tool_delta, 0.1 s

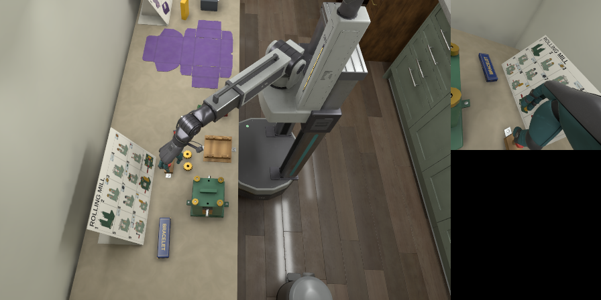R -151 1205 556, 1 100 -1, -81 0 -59, 42, tips 15 19 122, 24 76 123, 6 77 123, -9 31 78, -18 32 70. Base. Camera 1370, 6 88 47, 100 -6 0

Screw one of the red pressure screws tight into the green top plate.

R458498527500500509501t500500500i500500500m500500500r500500499l500500501 B500500500
